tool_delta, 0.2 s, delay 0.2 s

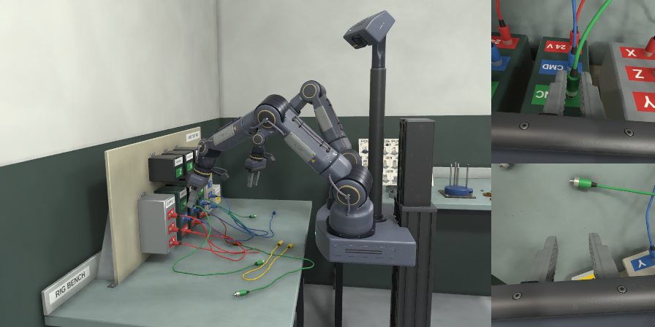R 23 412 1892, -17 98 12, -59 0 -81, 34. L -211 396 1488, -35 93 7, -20 0 -98, 14. Base. Camera 574, 0 16 99, 100 2 0

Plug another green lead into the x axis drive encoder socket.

R501500499 L483499505500499500487 B500500500
